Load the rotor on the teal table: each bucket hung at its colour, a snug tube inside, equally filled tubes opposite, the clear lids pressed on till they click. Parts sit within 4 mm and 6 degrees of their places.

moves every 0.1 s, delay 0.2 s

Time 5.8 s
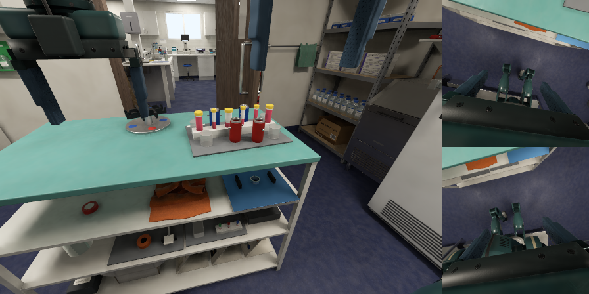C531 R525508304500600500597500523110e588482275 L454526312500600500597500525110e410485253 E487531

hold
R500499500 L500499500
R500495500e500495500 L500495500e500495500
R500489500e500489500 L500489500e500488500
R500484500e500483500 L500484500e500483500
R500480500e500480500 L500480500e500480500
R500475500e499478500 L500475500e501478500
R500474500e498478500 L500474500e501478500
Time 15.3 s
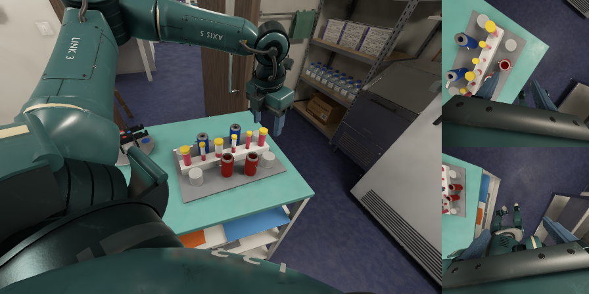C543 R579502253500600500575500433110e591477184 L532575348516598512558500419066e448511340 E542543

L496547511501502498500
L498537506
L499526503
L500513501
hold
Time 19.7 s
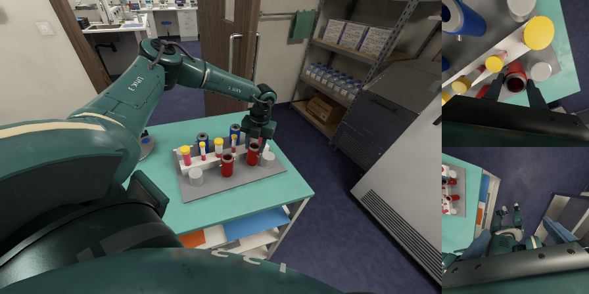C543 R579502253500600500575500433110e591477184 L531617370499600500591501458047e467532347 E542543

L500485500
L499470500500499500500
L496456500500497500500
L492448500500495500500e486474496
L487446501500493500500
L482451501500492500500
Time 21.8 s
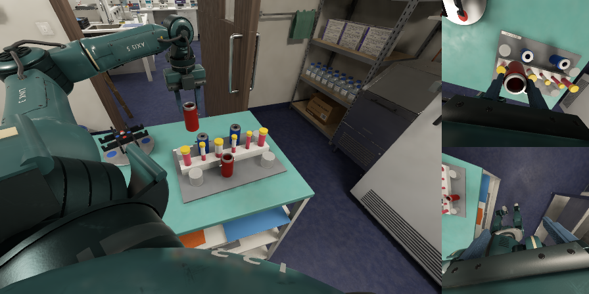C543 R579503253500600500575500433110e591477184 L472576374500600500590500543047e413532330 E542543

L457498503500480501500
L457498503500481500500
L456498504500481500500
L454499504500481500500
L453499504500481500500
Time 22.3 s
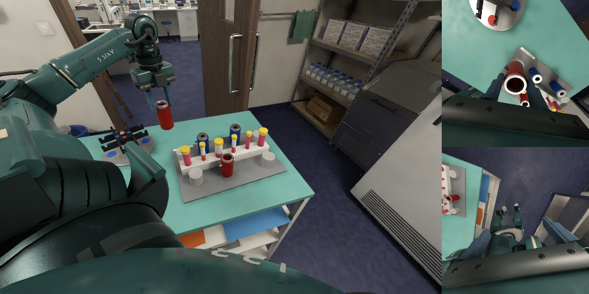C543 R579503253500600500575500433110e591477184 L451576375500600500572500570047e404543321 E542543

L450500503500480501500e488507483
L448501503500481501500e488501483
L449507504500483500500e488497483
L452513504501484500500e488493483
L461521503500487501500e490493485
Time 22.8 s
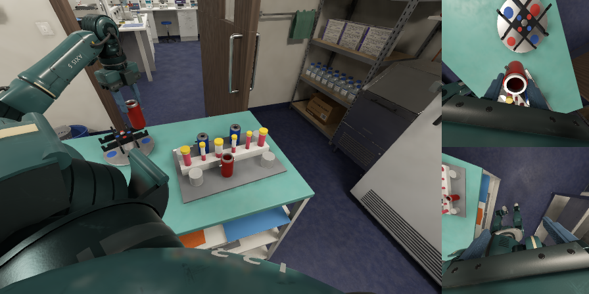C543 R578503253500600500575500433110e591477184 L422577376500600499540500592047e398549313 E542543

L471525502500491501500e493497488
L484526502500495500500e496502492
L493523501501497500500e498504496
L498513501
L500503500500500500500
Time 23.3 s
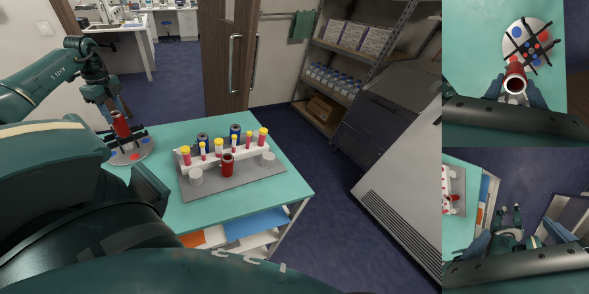C543 R579502253500600500575500433110e591477184 L406589378500600500523500597047e393547305 E542543

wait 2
L500499500
hold
L501504498
L502512494
L501520493500499500500
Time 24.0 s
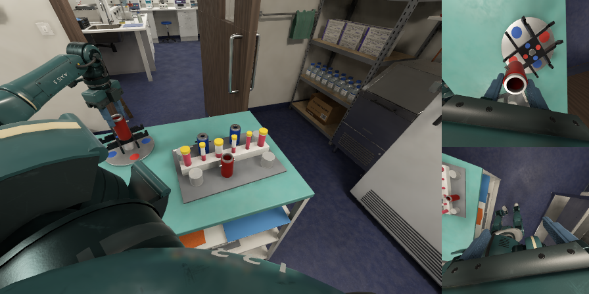C543 R579503253500600500575500433110e591477184 L406591378500600500522500598047e393548305 E542543

L501527496
L500532498
L500534500e500504499
L500530500
L501524500
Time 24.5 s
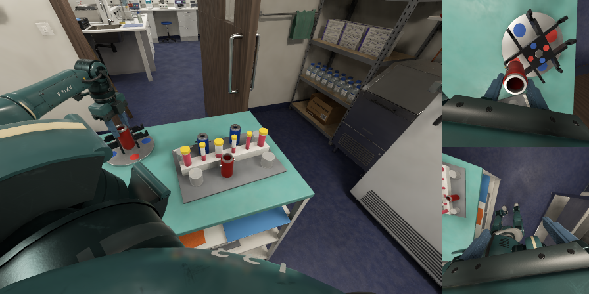C543 R579503253500600500575500433110e591477184 L407601376500600500521500598047e392549302 E542543

L501518499
L500514499
L500508500
L500504500
L500501500
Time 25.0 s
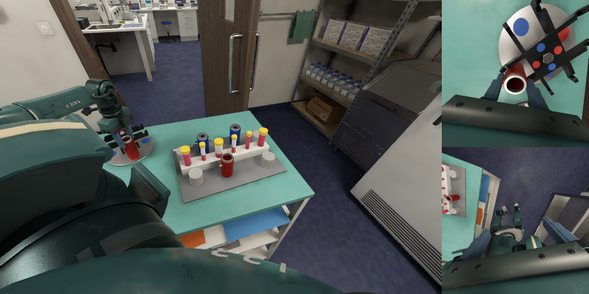C543 R579503253500600500575500433110e591477184 L407615376500600500521500598047e392550303 E542543

hold
hold
L500500500
hold
hold
hold
L500499500
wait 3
L500500500500500500512
hold
hold
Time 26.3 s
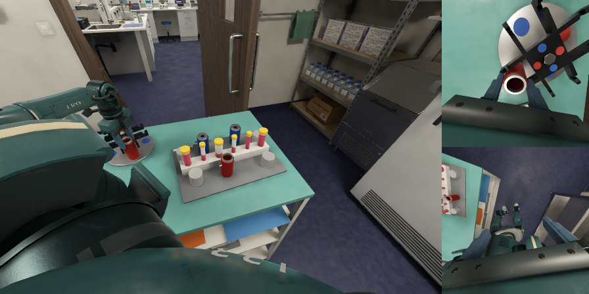C543 R579503253500600500575500433110e591477184 L406616375500600500521500598047e392549303 E542543

hold
L500498500
L501488500
L504479501
L512476502
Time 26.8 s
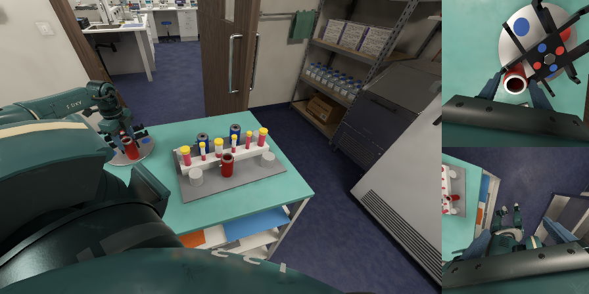C543 R579503253500600500575500433110e591477184 L406616375500600500521500598059e392549303 E542543

L523479503500499500507
L537485505
L547490506
L552494506499499500500e513496522
L552496506
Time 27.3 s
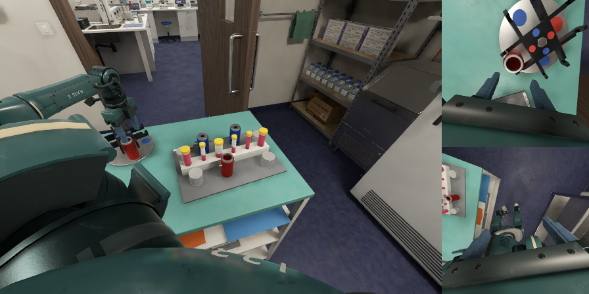C543 R579503253500600500575500433110e591477184 L416606377500600500521500598066e393547306 E542543

L552498507500499499500
L553500506500498499500
L553500506
L553499506
L553500506500499499500
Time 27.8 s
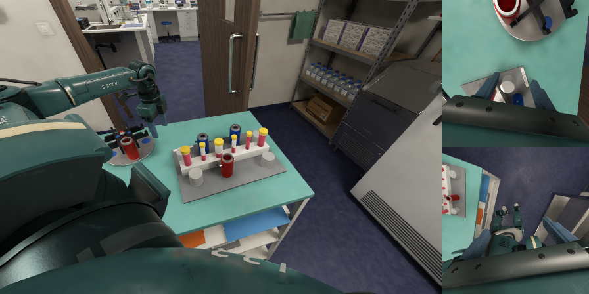C543 R579503253500600500575500433110e591477184 L441604380500600500519500598066e402543319 E542543

L552502506
L549504506500499500500
L545507506500499500500
L532510504
L519511502
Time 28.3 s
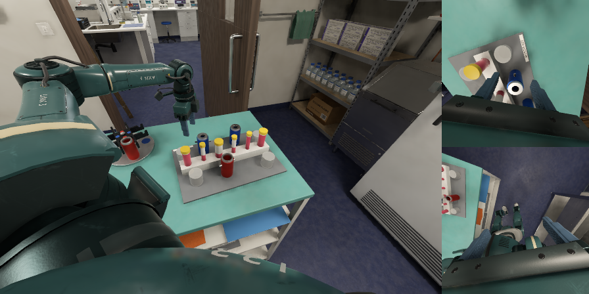C543 R579503253500600500575500433110e591477184 L471605384500600499517501599066e417538333 E542543

L508507501
hold
hold
hold
hold
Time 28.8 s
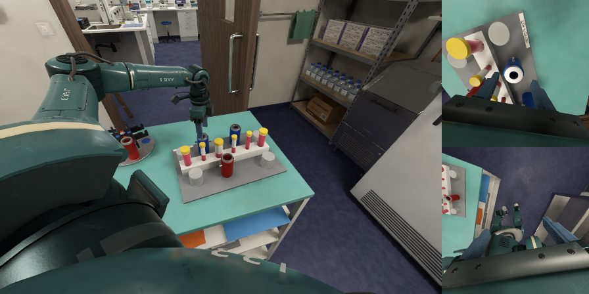C543 R579503253500600500575500433110e591477184 L481609386500600500516501599066e425537338 E542543

hold
L498499500
hold
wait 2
L500510498
L500519497
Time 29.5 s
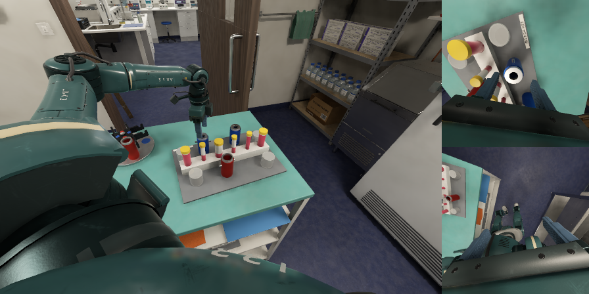C543 R579503253500600500575500433110e591477184 L480608386500600500516500599066e425537338 E542543

L500523497
L500519499500500499500e504500501
L500511500e502498501
L500503500e501501501
Le500501500
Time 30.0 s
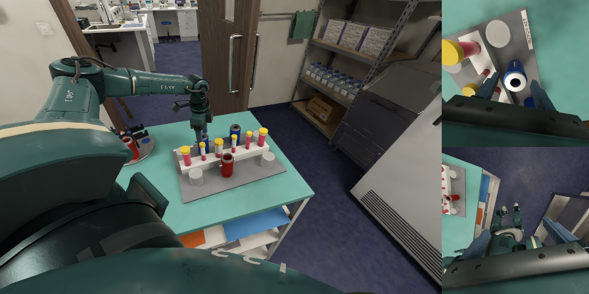C543 R579503253500600500575500433110e591477184 L480616385500600500516500599066e426539338 E542543

L500500500500500500470
hold
L500500500
hold
hold
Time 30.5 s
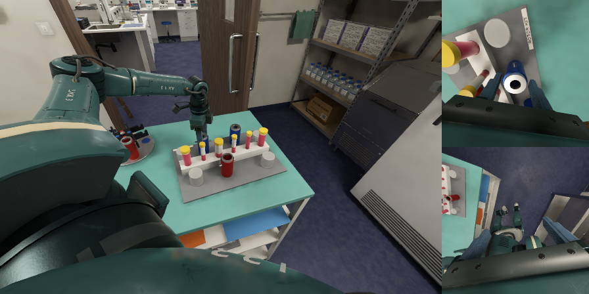C543 R579503253500600500575500433110e591477184 L480617385501600500516500599057e426538338 E542543

hold
L499498500
L497487501500501500500
L493474502500503500500
L482468505500507500500
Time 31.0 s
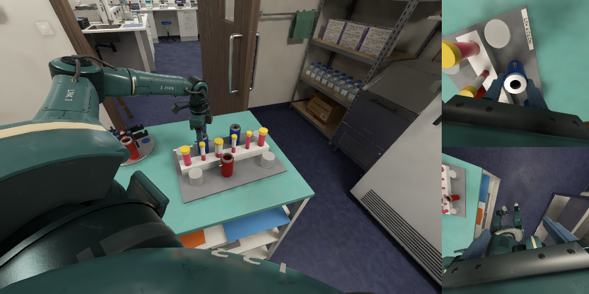C543 R579503253500600500575500433110e591477184 L480617384500600499516500599046e425538338 E542543

L470469508500511500500
L460474511500515500500
L455480512500518501500
L454485512500519501500
L457488511501520500500
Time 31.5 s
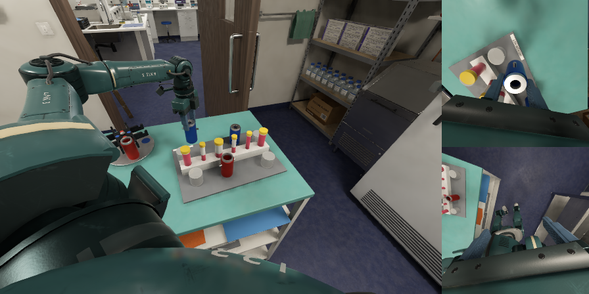C543 R579503253500600500575500433110e591477184 L468603388501600499531500595046e417537333 E542543

L458490510501520500500
L459491511500520501500
L459491511500520501500
L460491511500520501500
L457492511501520501500
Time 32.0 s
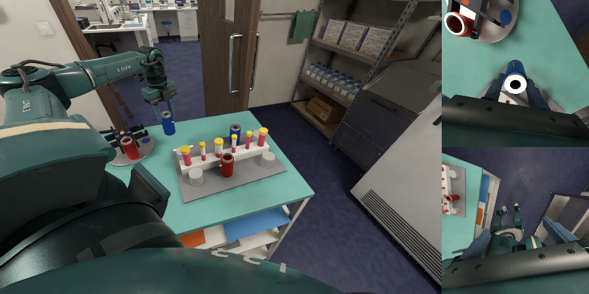C543 R579503253500600500575500433110e591477184 L443597394500600499566501575046e410539327 E542543

L455492512501520500500
L453493512500519500500
L454495512500517501500
L463499510500513501500
L475503507500509501500
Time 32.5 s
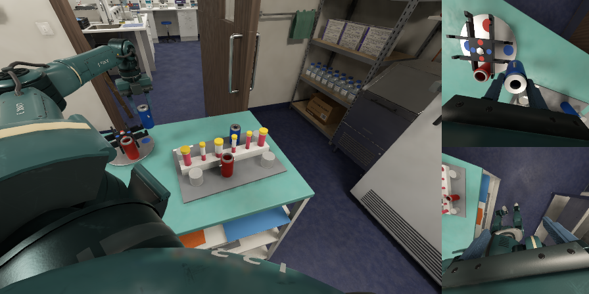C543 R579503253500600500575500433110e591477184 L419593400500600499588500548046e408540326 E542543

L488503503
hold
L500499500
hold
hold
hold
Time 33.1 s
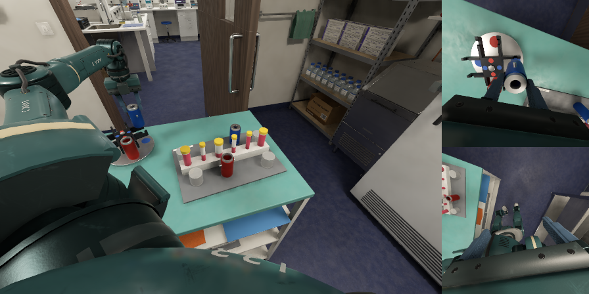C543 R579503253500600500575500433110e591477184 L410594402499600499592501538046e410539327 E542543

hold
L501499499
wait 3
L501510499500501499500
L502521499
L501531499
